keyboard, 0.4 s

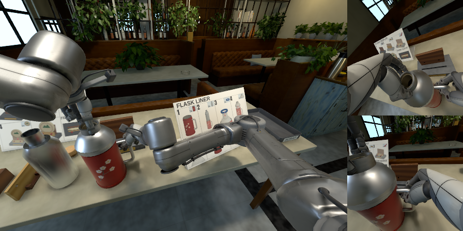R -195 378 355, -63 77 -10, -16 0 99, 0, tips 19 53 132, 26 58 137, 6 44 130, -11 46 60. L -268 253 324, 2 100 -1, 73 -2 -68, 47, tips 13 -18 134, 26 -82 135, 7 -81 135, -11 -47 60. Base. Camera 520, 0 55 84, 100 0 0

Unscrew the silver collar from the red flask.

R> d1 L> d1 r1 w1 q44 x15
